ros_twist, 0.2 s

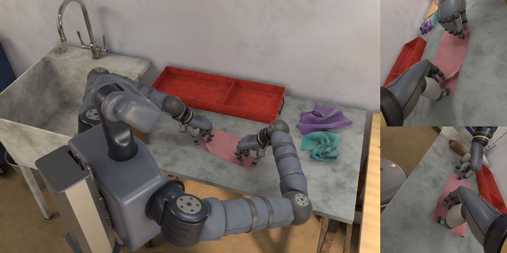R 513 -14 16, 1 -1 -100, -34 94 -2, 17, tips 15 24 124, 15 70 125, 6 43 75, -10 40 66, -22 40 59. L 459 177 19, -1 1 -100, -89 46 1, 13, tips 15 -27 124, 15 -66 125, 6 -44 75, -10 -40 66, -21 -39 60. Base. Camera -229 -694 1141, 43 59 -68, 77 -63 -6

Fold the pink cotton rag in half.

right_twist: {linear: {x: 0.004, y: -0.012, z: -0.001}, angular: {x: 0.00, y: 0.00, z: 0.00}}
right_gripper: {position: 0.013}
right_thumb: {thumb_x: 0.004, thumb_y: 0.037, thumb_z: -0.002}
right_index: {index_x: 0.008, index_y: -0.037, index_z: -0.002}
right_middle: {middle_x: 0.001, middle_y: 0.001, middle_z: -0.005}
right_ring: {ring_x: 0.000, ring_y: 0.000, ring_z: -0.005}
right_little: {little_x: 0.000, little_y: 0.000, little_z: 0.000}
left_twist: {linear: {x: -0.004, y: 0.004, z: 0.000}, angular: {x: 0.00, y: 0.00, z: 0.00}}
left_gripper: {position: 0.017}
left_thumb: {thumb_x: -0.004, thumb_y: 0.007, thumb_z: 0.000}
left_index: {index_x: 0.000, index_y: 0.000, index_z: 0.000}
left_middle: {middle_x: 0.000, middle_y: 0.000, middle_z: 0.000}
left_ring: {ring_x: 0.000, ring_y: 0.000, ring_z: 0.000}
left_little: {little_x: 0.000, little_y: 0.000, little_z: 0.000}
cmd_vel: {linear: {x: 0.000, y: 0.000}, angular: {z: 0.00}}
